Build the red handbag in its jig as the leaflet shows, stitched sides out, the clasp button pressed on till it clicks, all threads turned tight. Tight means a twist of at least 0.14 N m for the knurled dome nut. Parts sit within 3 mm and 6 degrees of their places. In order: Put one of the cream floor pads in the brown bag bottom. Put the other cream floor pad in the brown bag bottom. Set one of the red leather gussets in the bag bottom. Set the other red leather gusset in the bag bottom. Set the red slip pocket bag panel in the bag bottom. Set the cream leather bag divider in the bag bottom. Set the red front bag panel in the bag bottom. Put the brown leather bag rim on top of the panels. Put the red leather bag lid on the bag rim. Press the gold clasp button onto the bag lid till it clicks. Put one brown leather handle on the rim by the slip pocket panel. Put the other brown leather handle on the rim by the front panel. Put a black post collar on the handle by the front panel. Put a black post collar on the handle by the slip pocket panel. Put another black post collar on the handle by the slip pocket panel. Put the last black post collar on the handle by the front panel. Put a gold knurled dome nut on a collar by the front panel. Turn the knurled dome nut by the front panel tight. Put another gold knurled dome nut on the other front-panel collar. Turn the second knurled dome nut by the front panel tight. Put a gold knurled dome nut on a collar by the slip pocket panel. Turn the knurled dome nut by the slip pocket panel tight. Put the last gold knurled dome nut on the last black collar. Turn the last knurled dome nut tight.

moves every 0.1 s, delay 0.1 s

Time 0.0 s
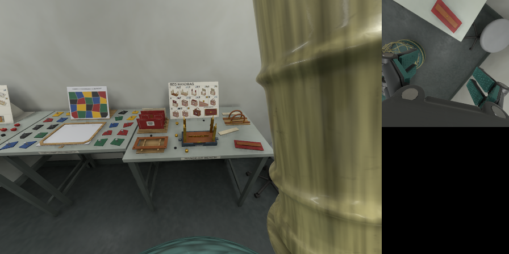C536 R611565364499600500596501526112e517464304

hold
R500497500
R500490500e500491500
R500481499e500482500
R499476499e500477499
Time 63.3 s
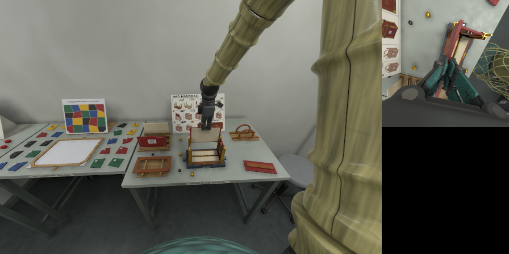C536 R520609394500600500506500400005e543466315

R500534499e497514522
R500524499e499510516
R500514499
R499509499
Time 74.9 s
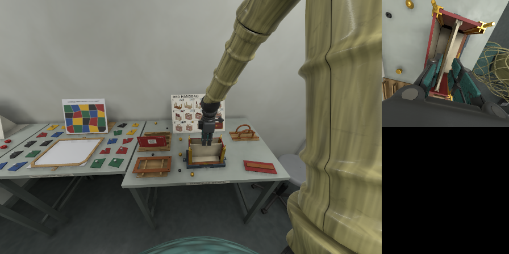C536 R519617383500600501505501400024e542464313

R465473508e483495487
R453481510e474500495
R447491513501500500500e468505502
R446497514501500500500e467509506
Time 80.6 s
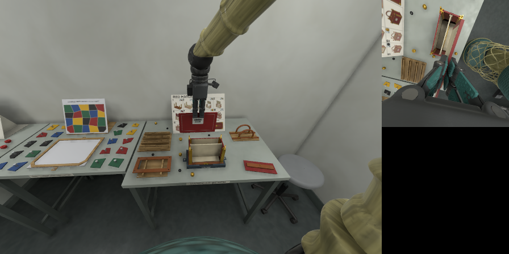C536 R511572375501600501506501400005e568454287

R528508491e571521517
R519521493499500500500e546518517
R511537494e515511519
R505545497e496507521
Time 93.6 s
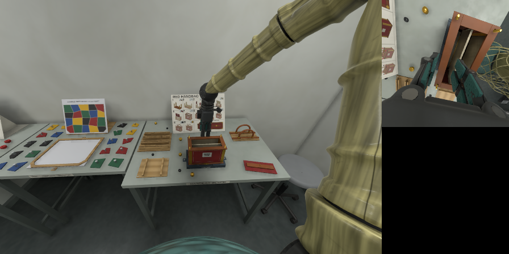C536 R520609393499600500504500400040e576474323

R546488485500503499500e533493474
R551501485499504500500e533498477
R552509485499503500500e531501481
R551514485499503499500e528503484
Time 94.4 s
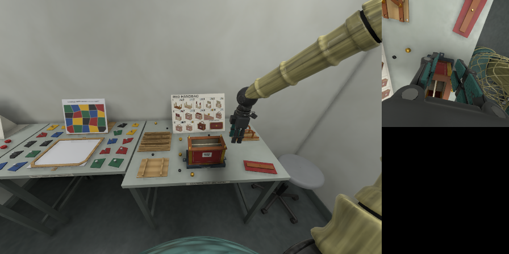C536 R564614380500600500495500400040e607473303

R549521485499502499500e521507490
R548523485500503499500e519508492
R547526486500503499500e518509495
R544530487500503499500e515510501
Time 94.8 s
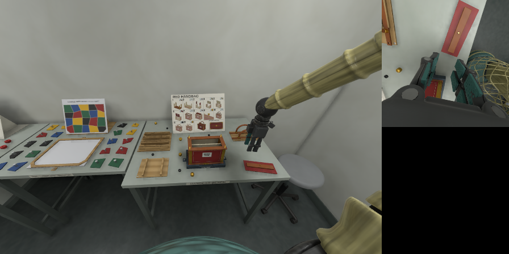C536 R583622374499600500491500400040e615476300

R541535487e503508511
R534537490500502498500e492506520
R523537493500503498500
R513531495
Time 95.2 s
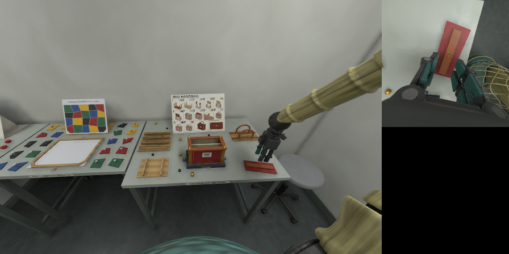C536 R599638369500600500488500401040e618480303

R507521498500501499500
R502510499
R499503500
hold
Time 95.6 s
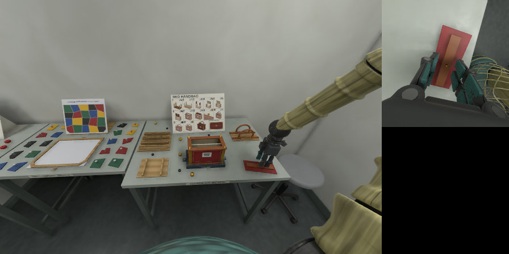C536 R601646368501600499486499401040e616484311

hold
hold
R497504497
R495508495
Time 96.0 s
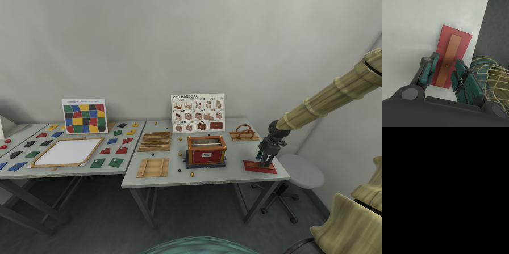C536 R601646369501600500486500401040e616484311

R496512497
R498515499e498507513
R499512499
R500507499501501500500
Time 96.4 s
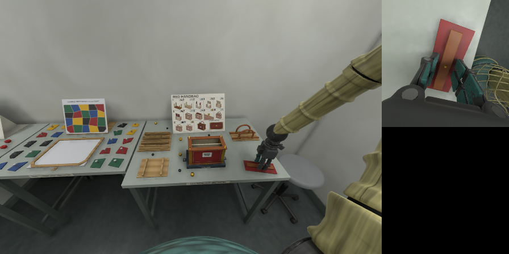C536 R600652367501600499486500401040e614486317

hold
R499500500500500500500
hold
R500500500
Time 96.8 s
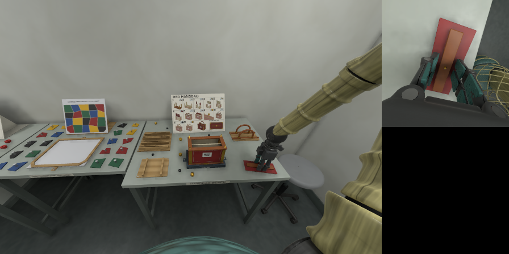C536 R600653368501600500486500401040e613486318

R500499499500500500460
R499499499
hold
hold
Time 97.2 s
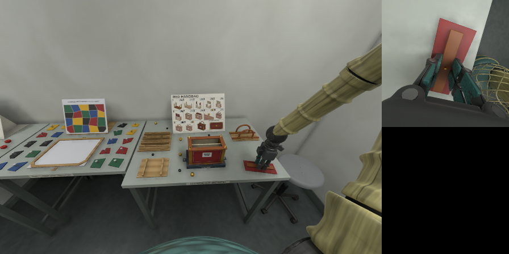C536 R600653367501600500486500401026e613487318

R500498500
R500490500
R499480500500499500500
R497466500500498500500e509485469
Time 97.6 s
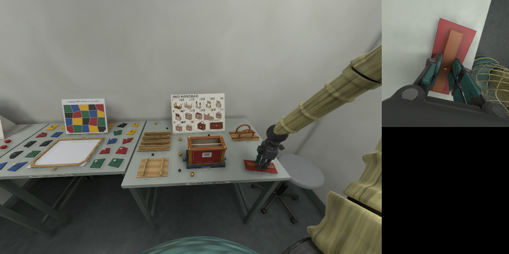C536 R600650367501600500486500401026e613486316

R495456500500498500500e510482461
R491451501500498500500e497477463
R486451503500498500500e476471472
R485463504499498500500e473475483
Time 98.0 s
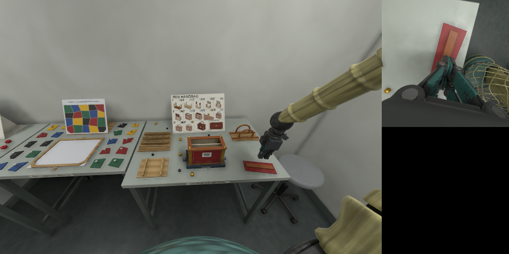C536 R597631368501600501489501401000e615477302

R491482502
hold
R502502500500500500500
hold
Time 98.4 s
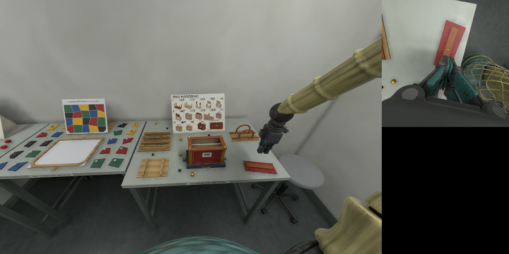C536 R594624368501600500491500400000e608471297

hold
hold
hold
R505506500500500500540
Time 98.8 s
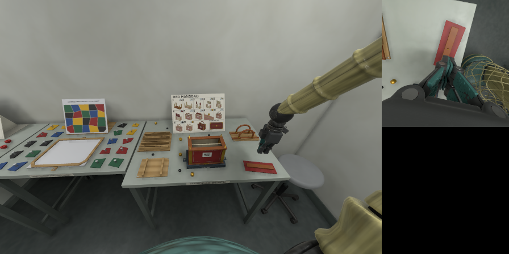C536 R594624368501600500491500400000e607471297

R508510499500501500500
R508512499
R507513499
R507520499500501500500
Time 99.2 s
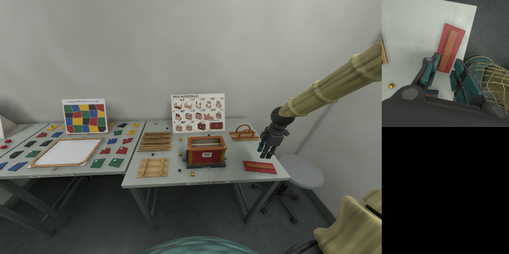C536 R598629368501600500490500401040e609472300

R507527499e503513522
R505532499500501500500e501515525
R503531499500501500500e498515526
R501521499e497510520
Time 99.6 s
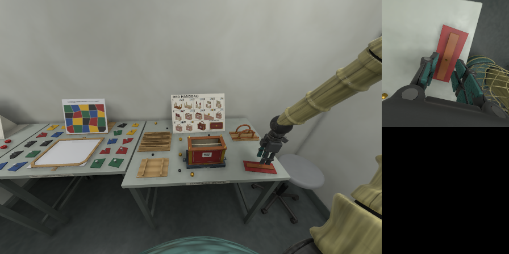C536 R600641368500600500488500401040e609478308

R499511499e497505511
R499504499e498502505
Re499501501
R500499500
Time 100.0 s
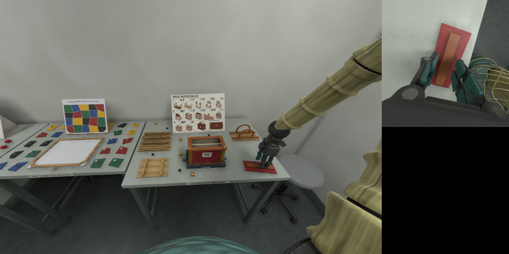C536 R600646368501600500488500401040e609481314

hold
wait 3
R500499499
hold
hold
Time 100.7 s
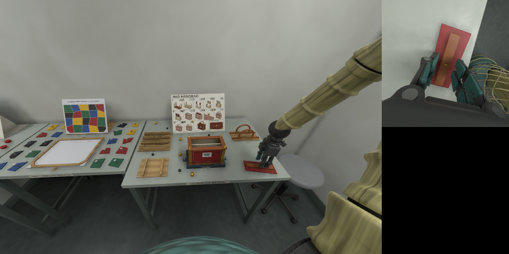C536 R601645368501600500488500401040e609481314

hold
R497509499
R496518498
R497518498500500499500
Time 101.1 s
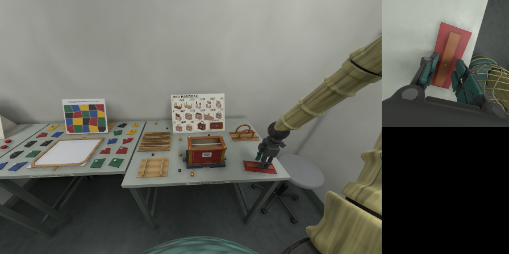C536 R600649367501600500488500401040e607482318

R499513499e496507513
R499506499e502505505
Re502502501
hold
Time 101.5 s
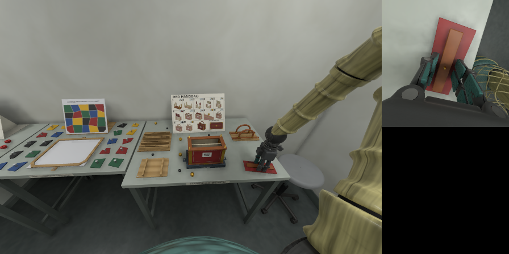C536 R599653367501600500488500401040e606484321

hold
R500500500500500500460
hold
hold
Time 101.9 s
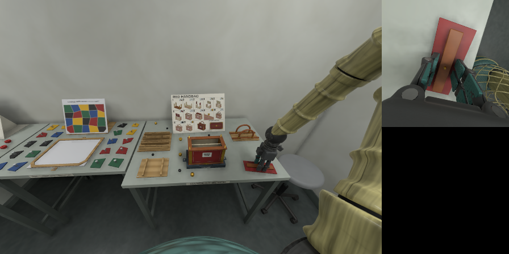C536 R600653367501600500488500401026e606485321

hold
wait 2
R499498499
R499490500
R499479500
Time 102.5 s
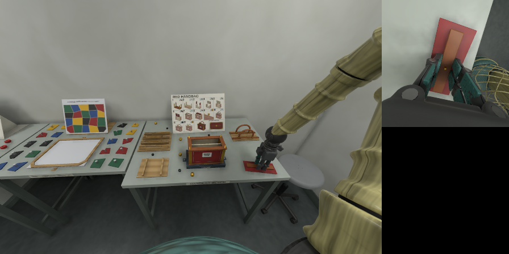C536 R599652367501600500488500401026e606483320

R498466500500499500500
R496456500500498500500
R491451502500498500500e505478458
R486450503500497500500e503480460
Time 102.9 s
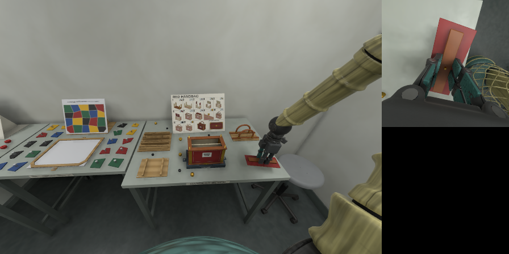C536 R598637367501600500490501401026e607477309

R480452504499497500500e497482466
R473455505499497500500e486482475
R466461507e472481485
R461466508500498500500e464481492
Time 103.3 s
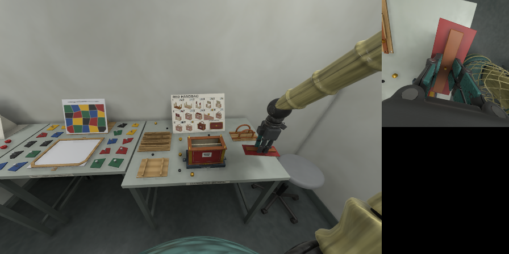C536 R587615369502600500494500400026e601466293

R456472509500497500500
R453478510500497501500
R451485511500497501500
R449489511e476496510
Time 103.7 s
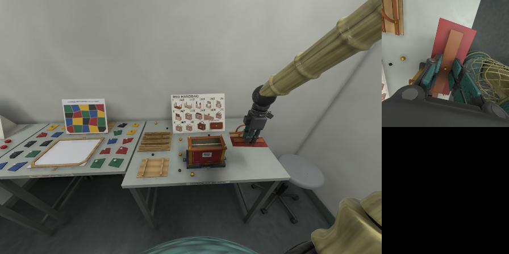C536 R570606373502600500498500400026e590461292

R447492510500498501500e477498512
R447494510500498501500e475499513
R448496510500498501500e473500515
R448499510500497501500e472501516
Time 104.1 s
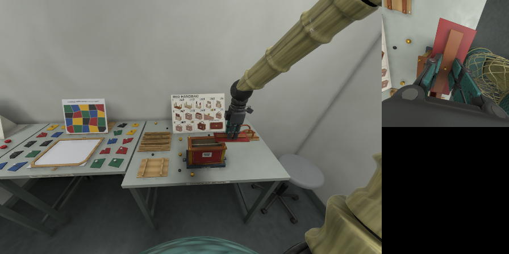C536 R545602378502600500501500400026e574460299

R448503510500497501500e471503519
R450507510500498501500e471506521
R459514508500498501500e475508522
R470520506501498501500e480509522
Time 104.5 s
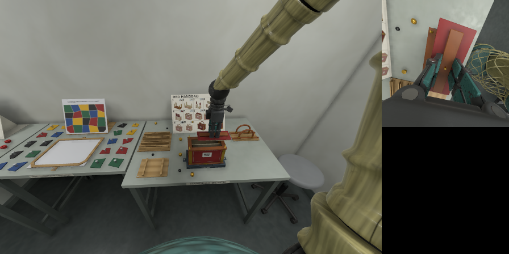C536 R525605382502600500505500400026e561461307

R483518503501498501500e488508517
R494512501e495505510
R499506500e499503505
R500502500500500500500e500502502
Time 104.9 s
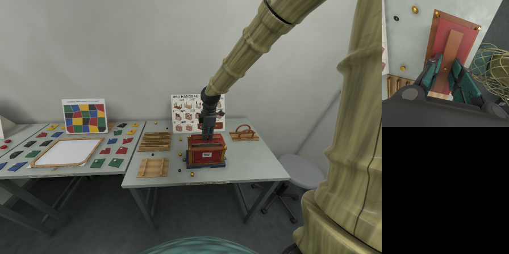C536 R521611383502600500507500400026e558464312

hold
hold
R499505499
R499511499
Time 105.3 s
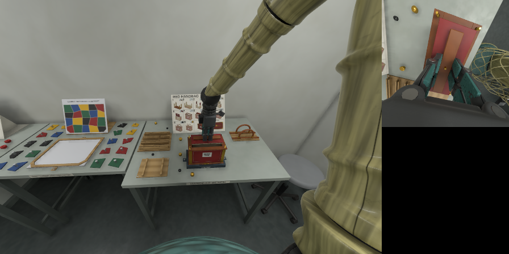C536 R521612383502600500507500400026e557464313

R499512500
R499509501
R500507500
R500505499
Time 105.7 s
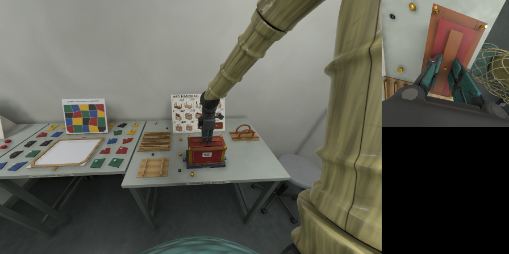C536 R520616383502600500507500400026e556465315

R500504499
R500503500
R500502500
hold
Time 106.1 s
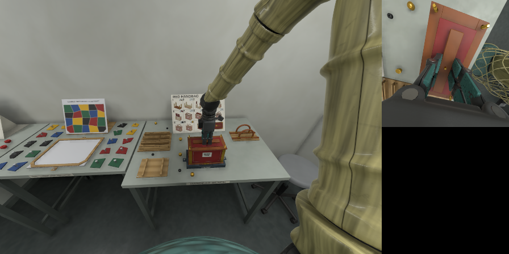C536 R521618383502600500507500400026e555466317

hold
R500501500500500500514
hold
hold
hold
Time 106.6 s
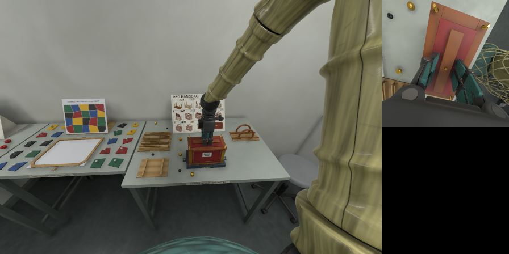C536 R521618383502600500507500400040e555466317

R499496500
R499489500
R499483500e505494490
R498482500e506494490
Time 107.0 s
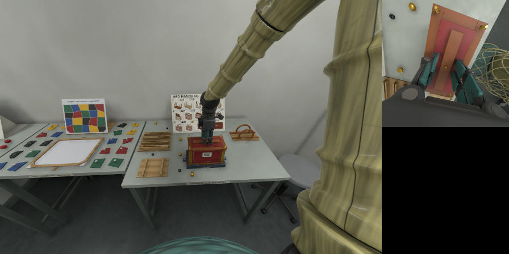C536 R520615383502600500507500400040e555466315

R493482507e501497495
R484482518e495501502
R475487528e488507512
R469496535e481513522
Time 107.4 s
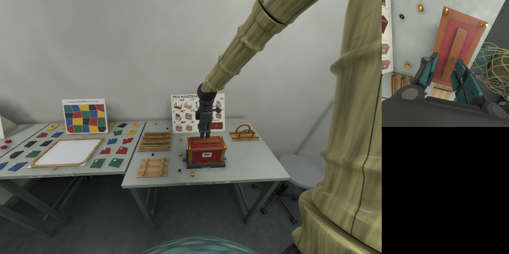C536 R516607388502600500507500400040e556464313

R468504536e479517527
R470508532e480517526
R477507525e484515521
R484505517
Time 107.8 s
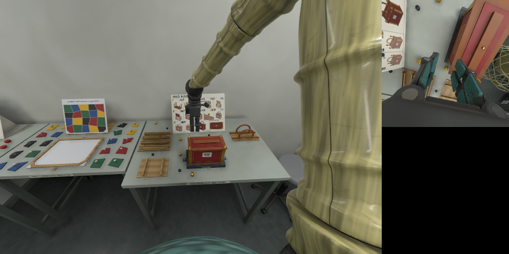C536 R503609403502600499507499400040e547471324

R486506515
R484509518
R478514524
R473520529e481525527
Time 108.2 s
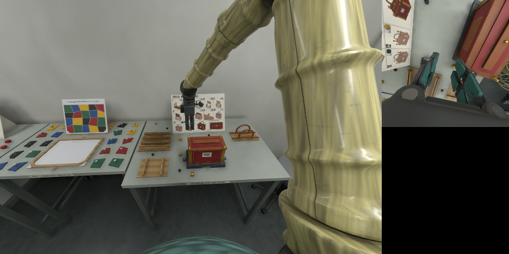C536 R494613412502600500507500400040e539478333

R472527531
R475534529
R479540524
R483544518501500501500
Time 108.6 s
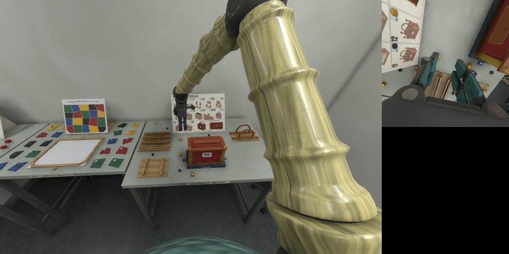C536 R484625423502600499507499400040e532489343

R488544512e488532523
R494541507
R498532503
R499519500
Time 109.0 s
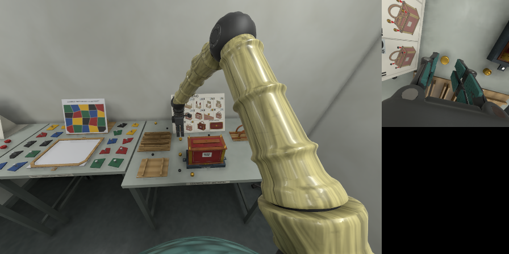C536 R480643428501600499507499400040e525503353

R500508499
R500503499
hold
hold
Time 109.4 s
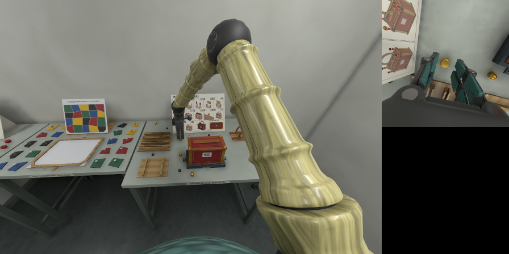C536 R480647428501600500507500400040e524506354

R500499500
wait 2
R501500500
hold
R500499500
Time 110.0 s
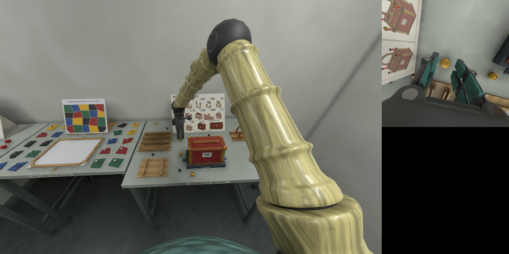C536 R480647428501600500507500400040e524506355

hold
hold
R499509499
R498518499
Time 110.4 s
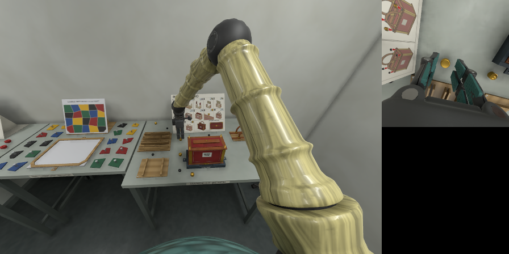C536 R480647428501600500507500400040e524506355

R498519499
R499513500
hold
hold
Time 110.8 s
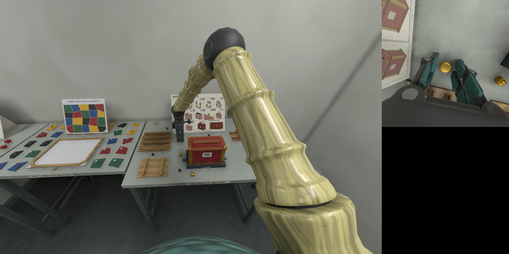C536 R479654428501600500507500400040e522510357

R500500499
hold
hold
hold
R500499500500501500460
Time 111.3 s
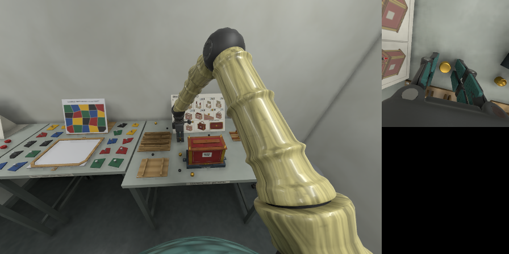C536 R479654428501600500507500400040e522510357

hold
R500500500500500500500
hold
hold
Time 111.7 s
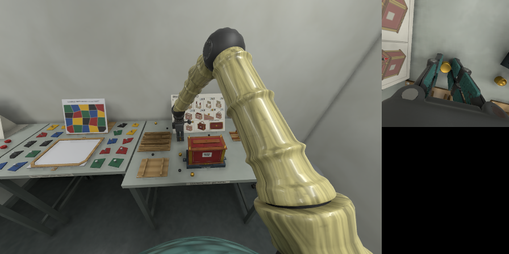C536 R479654428501600500506500400023e522510357

hold
R500496500
R500490500e505495498
R501480499e508488494
R502468498e508480489
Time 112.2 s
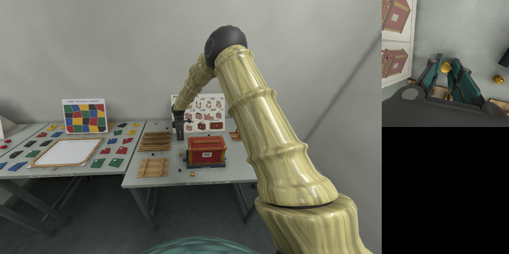C536 R480651428501600500506500400023e523509356

R504457495e510473484
R507450491e514468479
R512450486e518465476
R517452482e520464473
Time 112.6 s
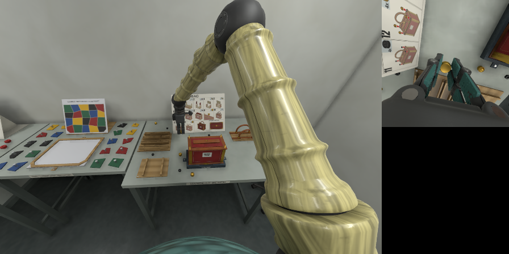C536 R482633425501600501506501400023e528497349

R522456476e523465471
R526462470e525466469
R528469469e525470470
R527478470e523475474
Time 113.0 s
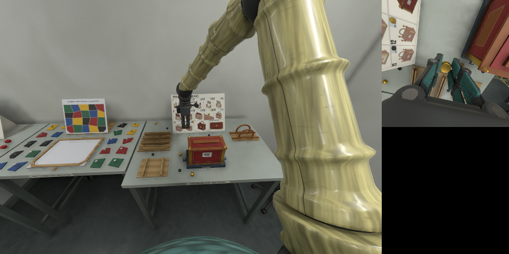C536 R492615414501600501506501400023e537482336

R522486475
R516492483
R515494484
R520493478
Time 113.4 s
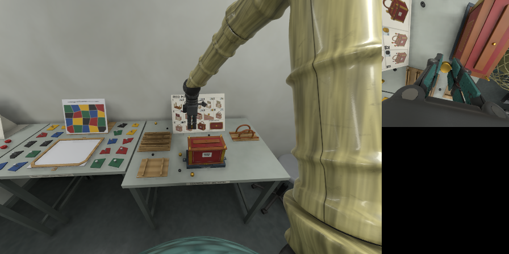C536 R502609404501600500506500400023e546472325

R527490470e522484476
R533490463e527482472
R534495463e525484473
R529503468e519489479
